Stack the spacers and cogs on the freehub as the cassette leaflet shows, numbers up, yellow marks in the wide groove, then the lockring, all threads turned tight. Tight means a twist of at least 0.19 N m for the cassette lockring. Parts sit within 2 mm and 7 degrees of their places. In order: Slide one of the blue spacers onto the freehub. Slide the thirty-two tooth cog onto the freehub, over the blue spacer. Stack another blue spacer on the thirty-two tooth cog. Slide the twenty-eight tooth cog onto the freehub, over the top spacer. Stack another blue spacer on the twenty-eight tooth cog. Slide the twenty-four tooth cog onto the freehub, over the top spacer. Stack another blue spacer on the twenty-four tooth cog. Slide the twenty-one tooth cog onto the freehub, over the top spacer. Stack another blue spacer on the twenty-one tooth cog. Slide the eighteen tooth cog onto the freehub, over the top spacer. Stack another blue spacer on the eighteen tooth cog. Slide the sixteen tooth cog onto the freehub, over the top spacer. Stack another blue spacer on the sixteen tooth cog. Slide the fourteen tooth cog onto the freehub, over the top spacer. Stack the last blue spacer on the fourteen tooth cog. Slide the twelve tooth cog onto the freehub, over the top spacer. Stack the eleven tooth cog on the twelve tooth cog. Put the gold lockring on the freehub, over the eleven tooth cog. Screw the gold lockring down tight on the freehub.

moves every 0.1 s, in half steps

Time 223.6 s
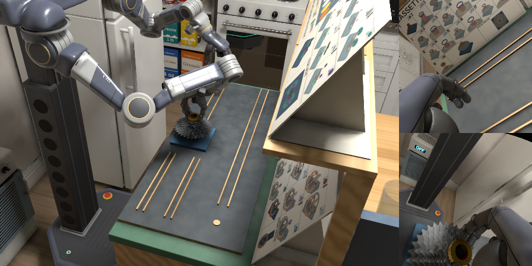C537 R505694537500600500420500560032t515523624i524571625m507570625r490541563l479539557e463659490 L527683604500600500405500531053t515487625i523419626m506419625r490460566l479461559e458669666

Rt501511498i499494499m500495499r500500497l501501498
Rl501501498
Rr500500497l500500498
R498498498500514500500r500500497l500500498e494498485
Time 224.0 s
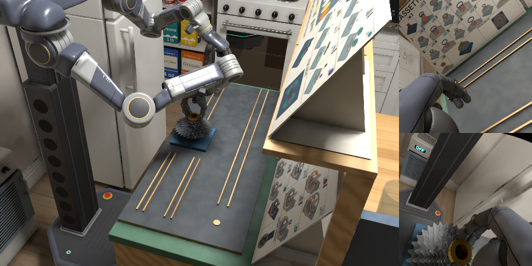C537 R505694537500600500421500561033t515523624i524571625m507570625r490541560l479540554e464659490 L527683604500600500405500531053t515487625i523419626m506419625r490460566l479461559e458669666

R498500498500558500500
R496500498500598498500r500501497l500501498e440552452
R496500498500614498500t501512497l500501498
R496500499500616500500t502514497i499493499m499494498
